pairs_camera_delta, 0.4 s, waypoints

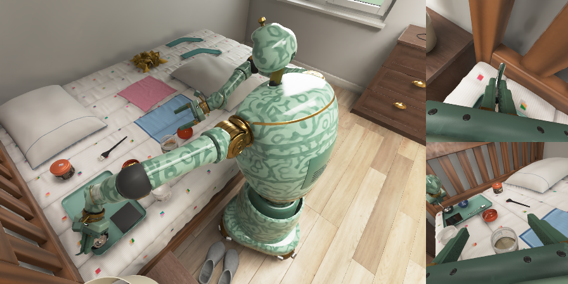R -165 -110 1022, -90 43 3, -32 -72 61, 110. L -455 383 749, -26 96 10, -94 -27 20, 7. Base. Camera 923, 2 -65 -76

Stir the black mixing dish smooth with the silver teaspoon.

R: position x=+0 y=+0 z=+0 | L: position x=+2 y=+1 z=-1 rotation rx=-0.6 ry=-1.2 rz=-0.9 grip=-7 | base forward=+0 left=+0 turn_left=+0.0
